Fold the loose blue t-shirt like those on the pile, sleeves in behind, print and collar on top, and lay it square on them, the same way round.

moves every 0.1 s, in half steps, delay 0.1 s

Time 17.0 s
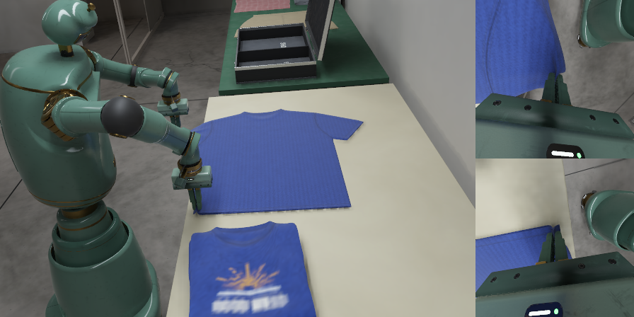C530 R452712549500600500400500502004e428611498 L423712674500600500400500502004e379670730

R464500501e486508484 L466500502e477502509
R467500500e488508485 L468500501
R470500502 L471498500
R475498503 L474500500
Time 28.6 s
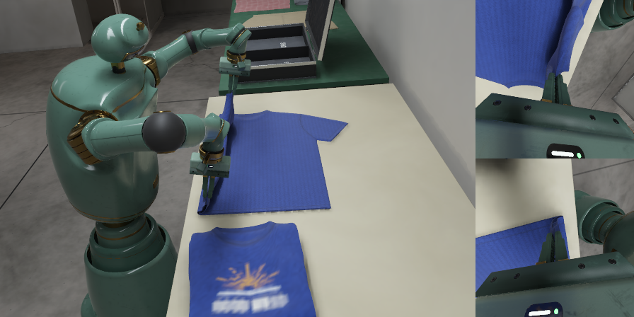C530 R462702548479598500402479502004e452616486 L481676673479598503402479502003e444637723

L476484496516500501500
L474484495518500502500
L470486495522500502500e502426482
L468484494522498502500e499412476
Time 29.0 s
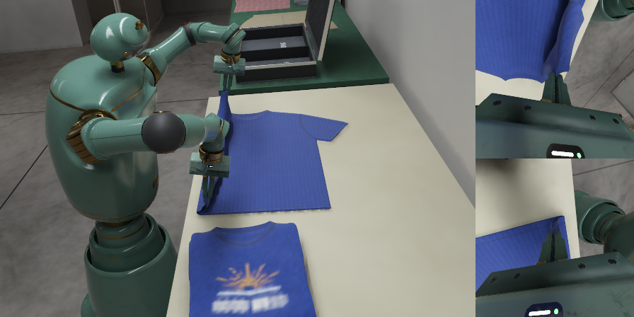C530 R461702548479598500402479502004e452616486 L476673672479596516402478499003e445629721

L466486497523498501500e498428477
L465490499523500501500e503438473
L463494498519498503500e502448475
L464496496515498503500e500458478
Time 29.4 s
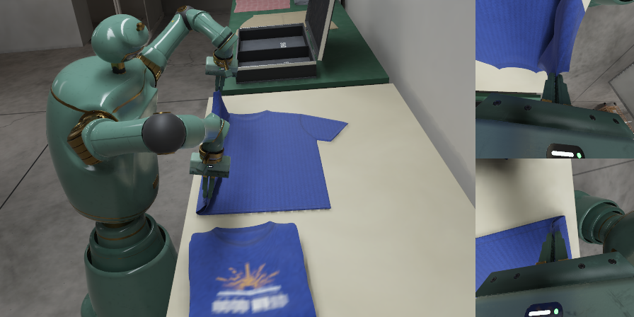C530 R461702548479598500402479502004e452617486 L470671671478593531402479495003e445612716

L466498494511500502500e497464482
L464498496511500502500e497466482
L464498496511498502500e497468482
L469498497508498503500e497472482
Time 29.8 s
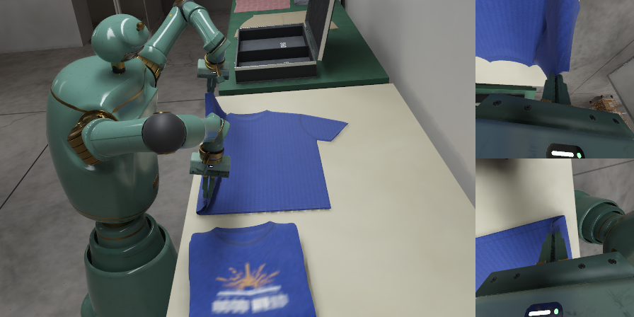C530 R461702548479598500402479502004e452617486 L461670671477588542403478492003e444604712

L473498497508500503500e499474483
L473500497506500502500e499478483
L478500498506498502500
L484500499
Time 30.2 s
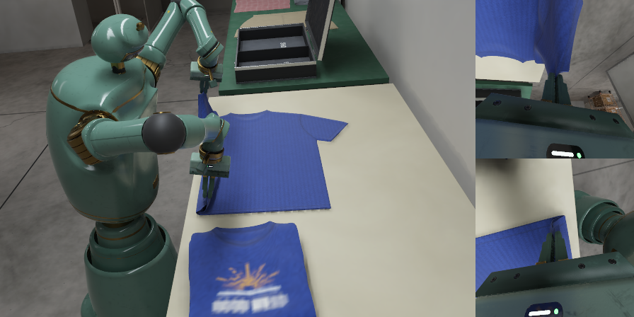C530 R461702548479598500402479502004e452617486 L455670670476585547403478490003e444598708

L490500501502500501500
hold
hold
hold
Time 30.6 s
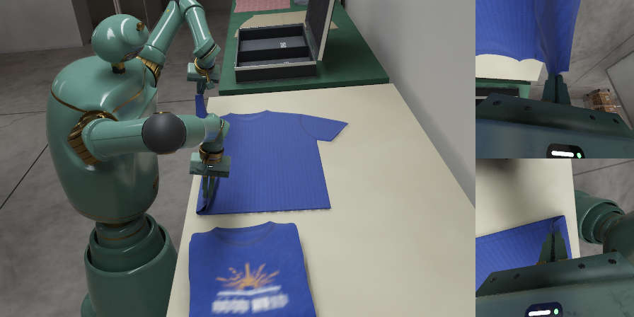C530 R461702548479598500402479502004e452617486 L453670670475584549403478489003e444597707

hold
hold
hold
hold
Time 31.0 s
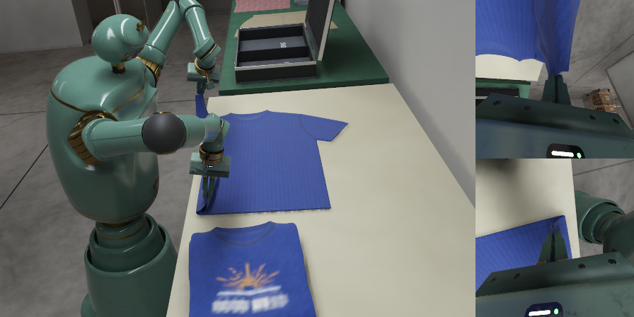C530 R462702548479598500402479502004e452617486 L453670670475584549403477489003e444597707

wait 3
R500500500 L503506499499498502500
R500502500 L504514500495498504500
R500502500501500503500 L507520500494498506500e514532516
R500502500 L509522501492496505500e514540519
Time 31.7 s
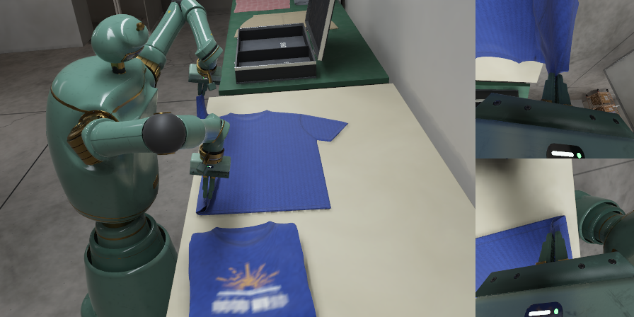C530 R462703548479598500402479502004e452617486 L453672670473584546404475489003e445599708

R500502500501500503500 L513524501491496506500e513544520
R500504500 L513526501490496508500e512550522
R502504501500500504500 L515528503490496508500e513556520
R503504499 L518528502490496508500e510548518
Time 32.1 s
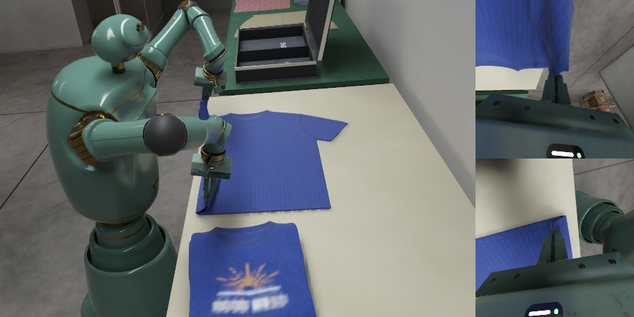C530 R462703548477597501403477502004e453618486 L456678670467586540406469488003e448608712

R500504500501500503500 L521528501488496507500e509544513
R501504498501500503500 L523528501488498507500e507538512
R503504499500500504500 L528530501487498506500e506534509
R502506501500500504500 L531532501487498506500e505526508
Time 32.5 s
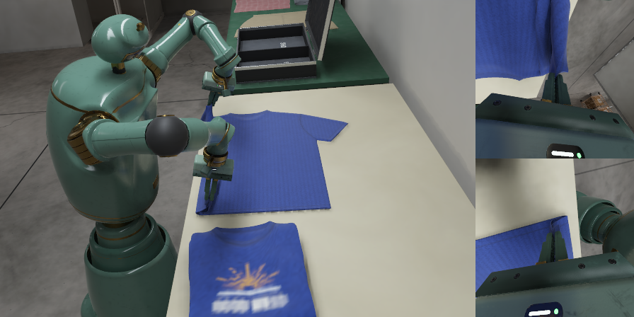C530 R463704548475597501403475502004e454619487 L462684670461586532408463489003e450618715

R502504501500500504500 L532530502485498505500
R503504499501500506500 L535530501485500505500
R503504499 L538528501485500505500
R501506498500500504500 L538528501487498506500
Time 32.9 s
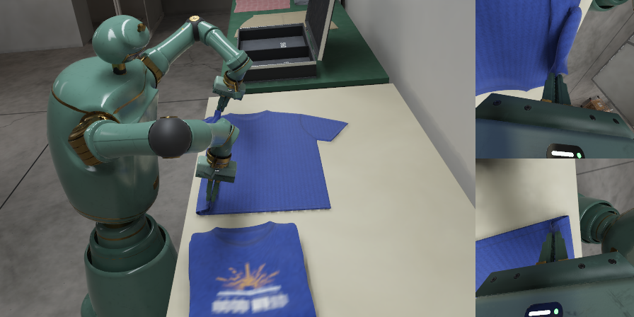C530 R463705548472596501404472502004e455620487 L469691671457587522410457492003e452624716

R503506499500500504500 L539528499487498506500
R503506499500500504500 L538528501487500506500
R503504499500500504500 L538526501490500505500
R502504501501500506500e504516500 L538524501492498505500
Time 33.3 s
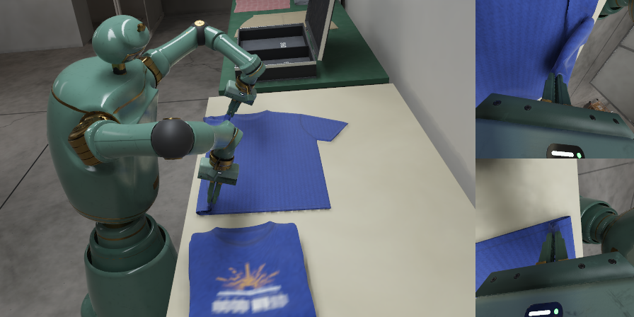C530 R464707548469595501405469502004e456621488 L478697671452587513412452496003e455628714

R502506501e504522498 L539522499492498505500
R503506499501500503500e502516497 L536522499492500505500
R503504499500500504500e505512503 L533520500495500504500
R503504499500500504500e503510499 L536518499495500504500
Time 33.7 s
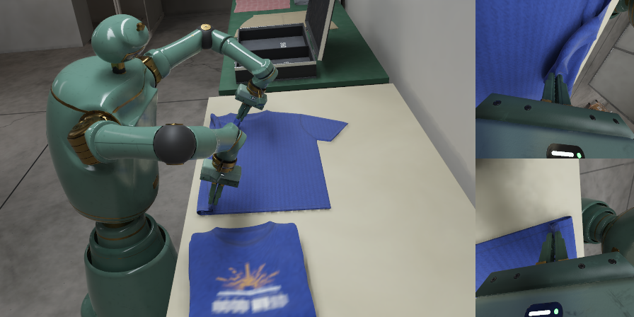C530 R465708548466594501406466502004e457625488 L486703671448585508414448498003e461631711

R500504500501500503500e503514499 L533518500495500504500
R500504500501500503500e503514499 L532516499495500504500
R500502500500500504500e503510502 L529514500495500504500
R502502501e503510502 L526512500496500502500
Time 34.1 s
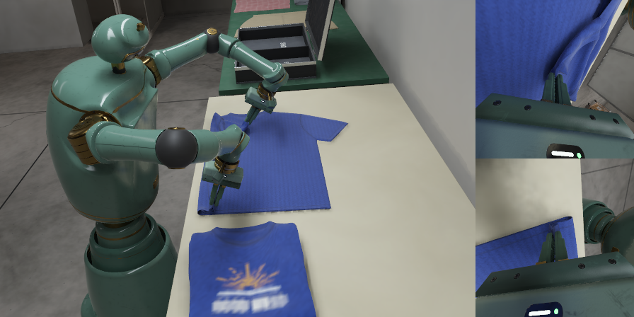C530 R465709548464593501407464502004e457627488 L493706670446584505416446499003e466634706

R503502499 L523510498496500502500
R501504498501500503500 L520510499496500502500
R500502500 L519508500496500502500
L516506501
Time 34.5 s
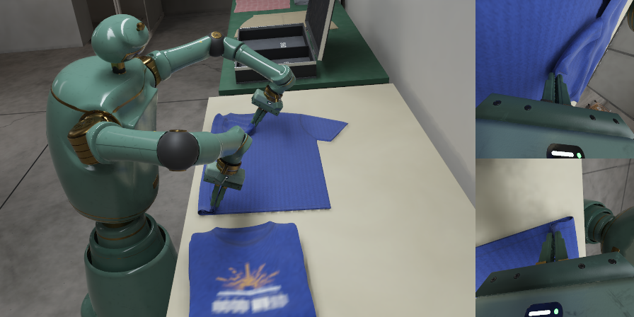C530 R466710548462592501408462502004e458629488 L498709670444583502417444501003e470636701

R500500500 L507502500499500502500
Re499508497 L501500498
hold
hold
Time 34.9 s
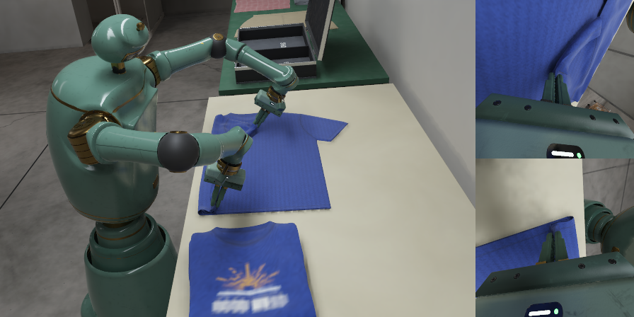C530 R466710548462592501408461502004e458630488 L501710670443582501418443502003e471638699

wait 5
R500500500 L502498501
R503500499 L504498500
R504498500 L504500500
R504498500499500497514 L504500500500500500514
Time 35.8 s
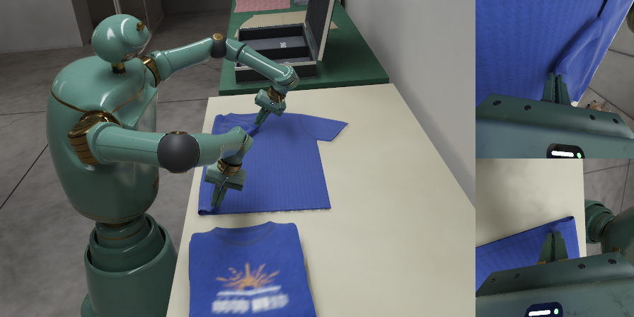C530 R466710548462592501408462502004e458630488 L501710670443582501418443501003e472638699

R502500501499500497504 L503498499501500498504
R500500500499500497497
R503498499 L502498501499500497509
R503498499499500497509 L502498501499500494519
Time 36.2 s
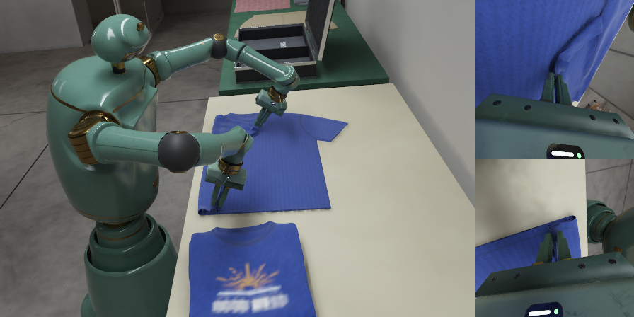C530 R467710548463593501407463502015e458630488 L502710670443582501418443501005e472638699

L503498499
R500500500500500496506 L503498499500500496506
R504500500502500494500 L503498499500500493500
R507498500501500491500 L504498500499500490500
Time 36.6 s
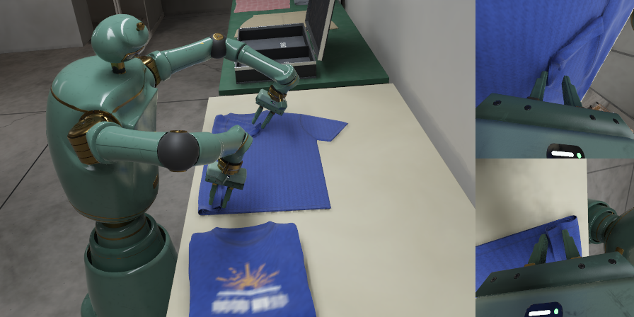C530 R468710548464593501407464502030e458629488 L503710670445584501416445501030e471637700

R510498499500500486500 L510500499500500488500
R516500501499500483500 L517500499500500486500
R522500500500500481500 L522500500499500483500
R524498499500500481500 L525500502499500483500
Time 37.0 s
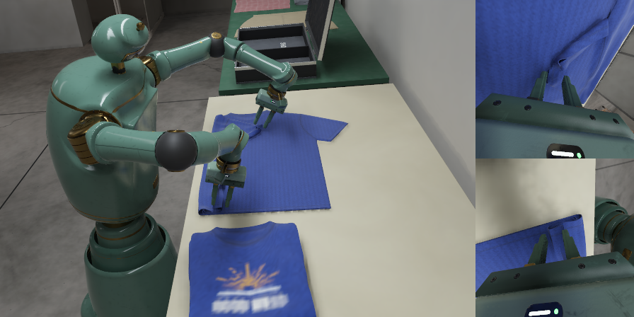C530 R471710548474597501403474502030e457628487 L505710670453589501411453502030e470637701

R524496499499500480500e496500495 L526498500501500484500
R524496499499500480500 L524498499501500484500
R524494499500500486500 L524496499499500483500
R524490499499500490503 L524492499499500483503
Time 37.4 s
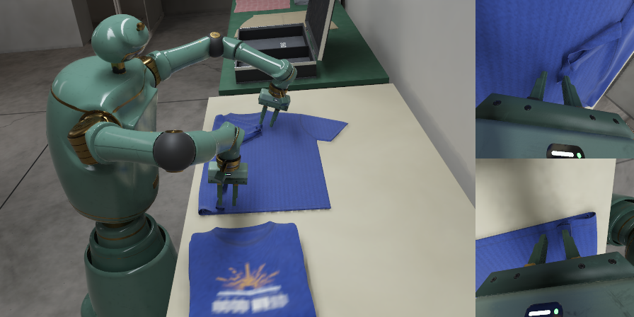C530 R475710548487599500401487502030e456628486 L510710670463593501407463502030e469637703

R523486501500500493500 L524488499498500484500
R522484500500500493503 L522486500500500486500
R522484500500500493500 L522484500500500486500
R522482500500500493500 L522484500500500486500
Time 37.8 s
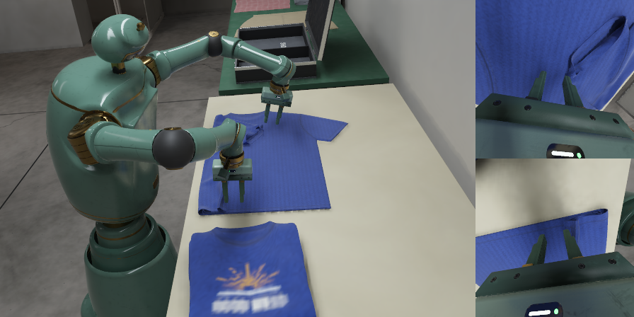C530 R481708548494600500400494502034e456626486 L516708670475597500403475502033e468637704

R522480500500500493500 L520484499499500487500
R520482499499500494500 L517484499500500488500
R510490499e499502497 L510488499
R503496499501500498500
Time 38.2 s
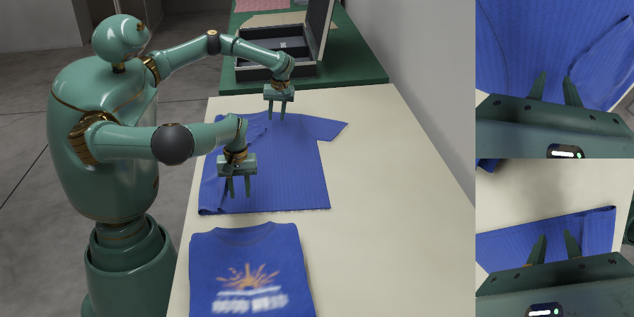C530 R486704548499600500400499502034e456624487 L521704670485599500401485502033e467636705

L500498500
hold
hold
hold
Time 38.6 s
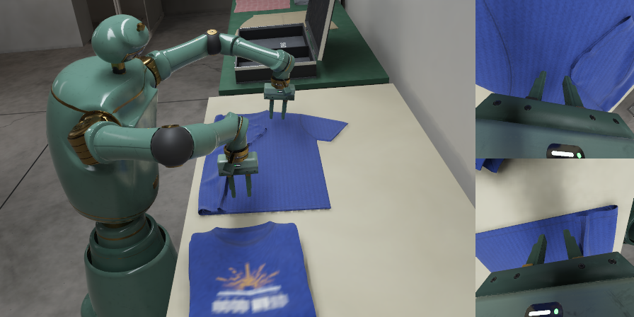C530 R487703548500600500400500502034e455625486 L521704670486599500401486502033e467635705

R499500502
R499500502
R500500500
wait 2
R500494500 L503498509
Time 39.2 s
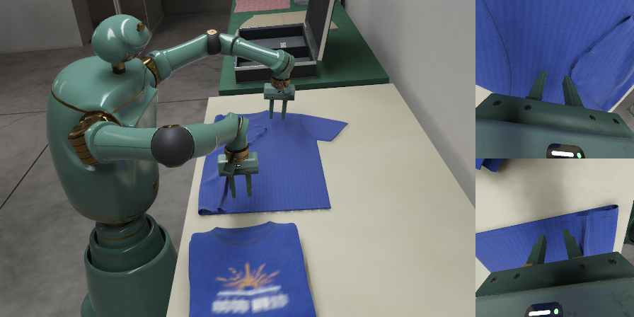C530 R487704548500600500400500502034e455625486 L521704670486599500401486502033e467635705

R500490500 L510494518499498497500
R500486500 L514492526500494496500
R500484500 L515490531500494496500
R503480499 L519488536500494496500
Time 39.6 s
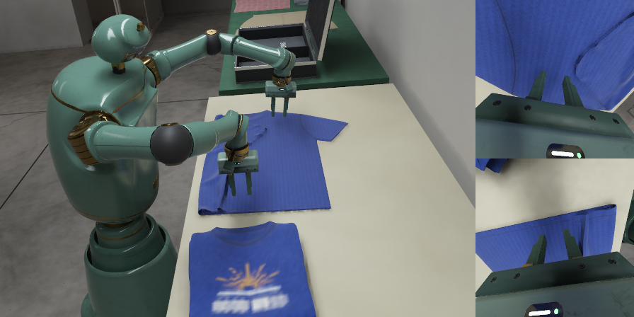C530 R487701548500600500400500502034e455624486 L524703674488599500401488499033e466636706

R503478499 L522488540502492494500
R503478499 L525486542502492494500
R503476499 L526486545500492493500
R503476499 L525486547500492493500
